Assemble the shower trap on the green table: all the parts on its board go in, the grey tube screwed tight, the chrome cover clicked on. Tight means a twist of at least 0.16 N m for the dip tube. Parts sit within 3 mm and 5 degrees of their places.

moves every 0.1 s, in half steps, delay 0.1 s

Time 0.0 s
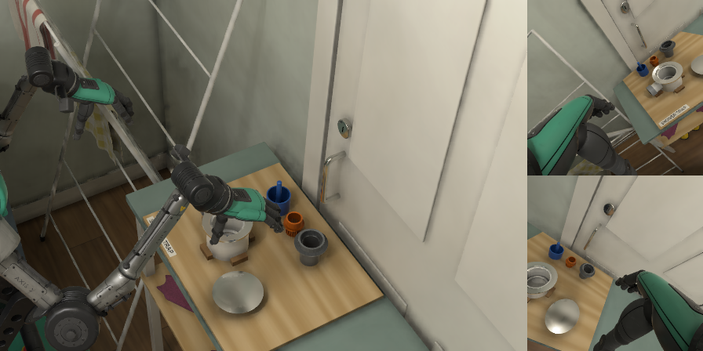C548 R498827510499600500590501545096t515488623i521606624m504606625r487607622l472604602e424831461 L422831583501600500411501455096t515512623i521394624m504394625r487393622l472396602e349850574

hold
B500497503
B501490511
R501500498 B502480521
B504470532
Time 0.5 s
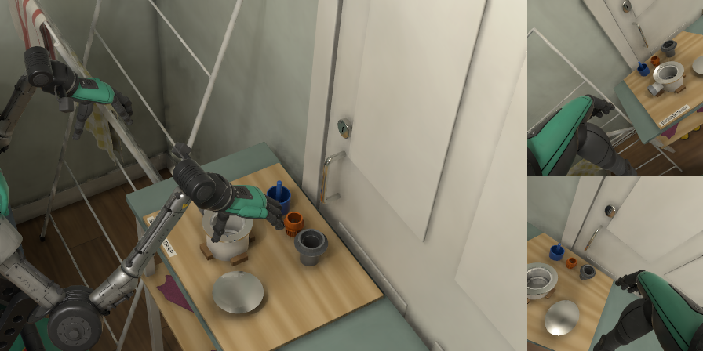C548 R500826513500600499588501547096t515488623i521606624m504606625r487607622l472604602e428831460 L422831583501600499412501452096t515512623i521394624m504394625r487393622l472396602e349850571

B505461541
B506455548
B507450554
B508447557
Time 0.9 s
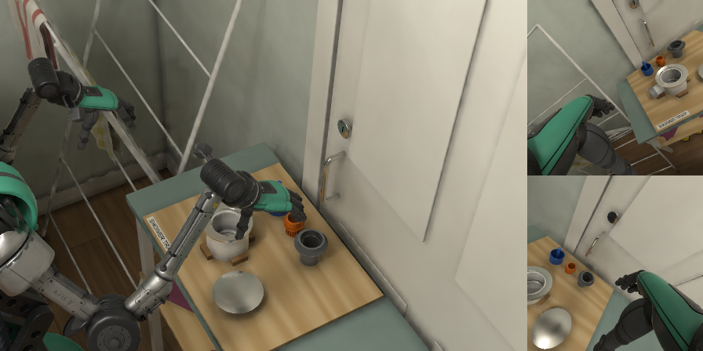C548 R512827517499600500581501559096t515488623i521606624m504606625r487607622l472604602e448831457 L425831577501600500419501441096t515512623i521394624m504394625r487393622l472396602e355850556

B507446558
B507448556
B507451553
B506456546
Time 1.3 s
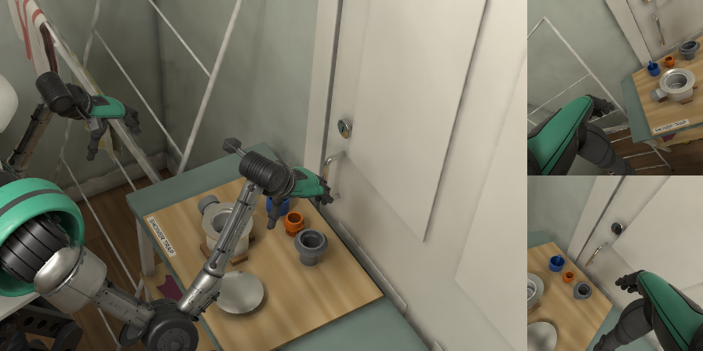C548 R525827526499600500570501571096t515488623i521606624m504606625r487607622l472604602e471831456 L430831571501600500430501429096t515512623i521394624m504394625r487393622l472396602e363850539

B504464539
B503473529
B502483518
B501493508
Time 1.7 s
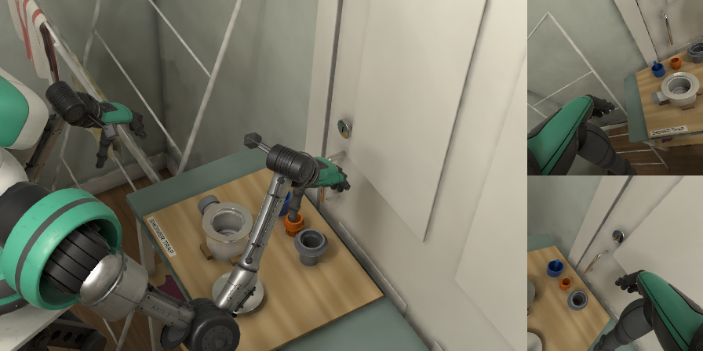C548 R532827532499600500564501577096t515488623i521606624m504606625r487607622l472604602e484831458 L433831568500600500436500423096t515512623i521394624m504394625r487393622l472396602e369850530

hold
hold
hold
hold
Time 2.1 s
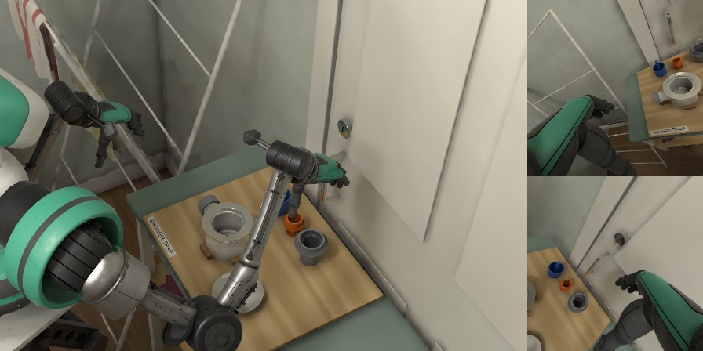C548 R531827533500600499563501577096t515488623i521606624m504606625r487607622l472604602e485831458 L432831569501600500437501422096t515512623i521394624m504394625r487393622l472396602e369850530

hold
hold
Ri501500500r500489501l500498501
Ri502500500m501500500r500458494l502476507
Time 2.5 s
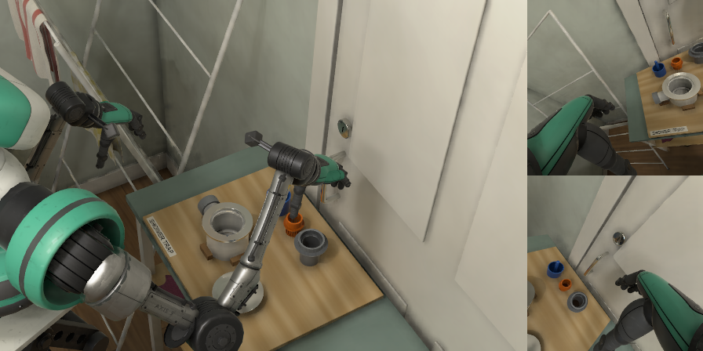C548 R532827533499600499564501577096t515488623i521606624m504606625r487604622l472604603e485831458 L433831568501600500437500423096t515512623i521394624m504394625r487393622l472396602e370850530

Ri502500500m502500500r502437467l506446496
Rr503449447l507439468
Rr502477457l505461455
Rl501489465
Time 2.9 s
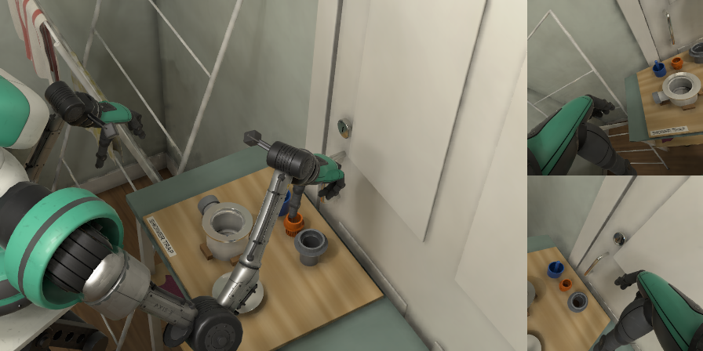C548 R532827533499600499564501577096t515488623i523606624m506606625r490540574l479538577e484831458 L433831568501600500437500423096t515512623i521394624m504394625r487393622l472396602e369850530

Rr500500496l500500486
Ri501498501r500501495l500501494
R497506512t500506501i501491501m500494500l501501496
R493518529t500511501i500486501m500488500
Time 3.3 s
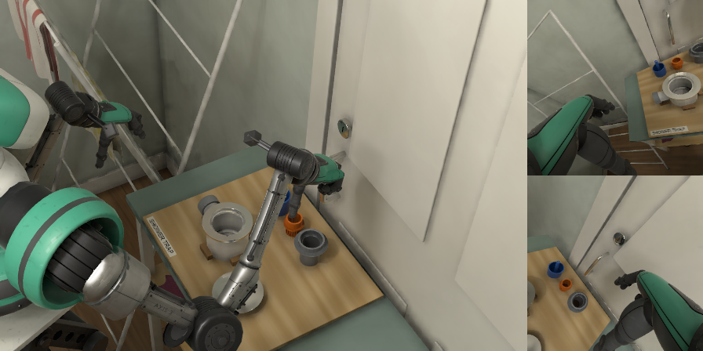C548 R531827533499600499564501577096t515489623i524602625m506605625r490540567l478539561e484831458 L433831568501600500437501423096t515512623i521394624m504394625r487393622l472396602e369850530

R487536552t500511501i500488500m500488500r500500499
R482550574t500512500i500490500m500488500
R479558588t500513500i500489500m500488500
R477560591t500513500i500488500m500488500
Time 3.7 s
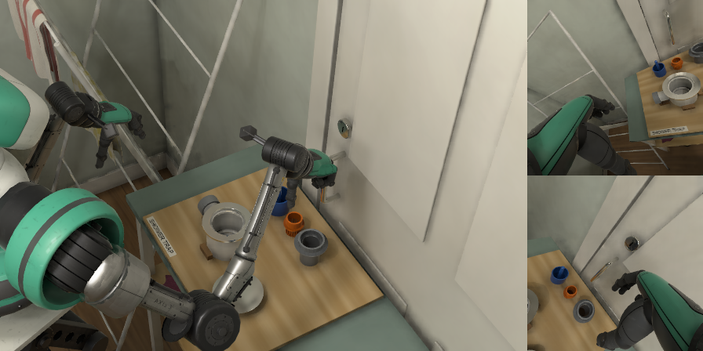C548 R528837547499600499564501577067t515505624i524586626m506589625r490540566l479539560e482833465 L433831568501600500437501423096t515512623i521394624m504394625r487393622l472396602e369850530

R477560593502498499500t500513500i500489500m501488500
R477562593t500511500i500488500m501488500
R477562593t500510500i500493500m500488500
R477562593t500509500i500494500m500495500
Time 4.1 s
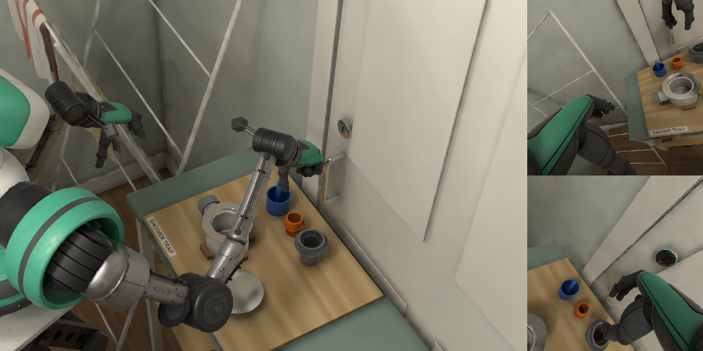C548 R524850567499600499563501578038t515519624i524572626m507573625r490540566l479539560e478834477 L433831568501600500437501423096t515512623i521394624m504394625r487393622l472396602e369850530

R479564592t500502500i500497500m500495500
R479568588t500503500
R481566572502498499500t500503499i500497499m500497499e486488542
R488558549t501512497i499493498m500494498r500500497l500500498e498488522
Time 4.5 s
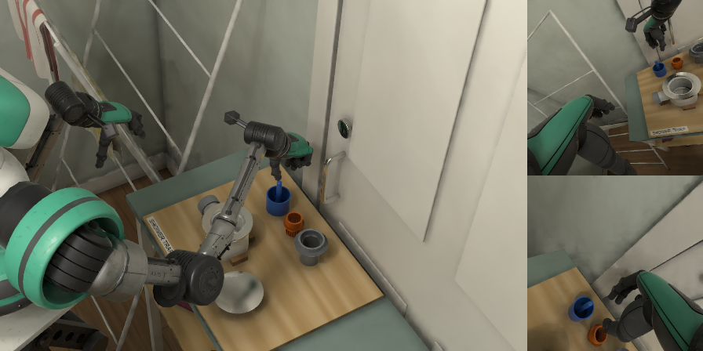C548 R519864584499600499562501578029t515524624i524568625m507568625r490540566l479539560e474832488 L433831569501600500437501423096t515512623i521394624m504394625r487393622l472396602e369850530

R495540524t500502500i500498500m500499500r500500499l500499500e502494509
R498518508t500498501i500502501m500501501r500500501l500500501
R499504502m500503501l500500501
Rr500500501
